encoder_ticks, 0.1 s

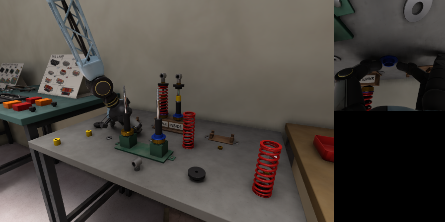R joints -30 54 -11 107 -123 13 75, 788 194 15, 53 -12 -84, 30 95 6, 34, tips 0 -30 157, 30 123 159, 0 28 160, -30 125 157. Torso joints 509. Camera 141 -244 343, 89 35 -30, 37 -93 0
1703,2660,1918,3265,654,2190,2898,34,0,-30,157,30,123,159,0,28,160,-30,125,157,509

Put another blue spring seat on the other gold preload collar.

1706,2661,1923,3265,651,2193,2899,20,0,-23,157,30,125,157,0,22,160,-30,125,157,509
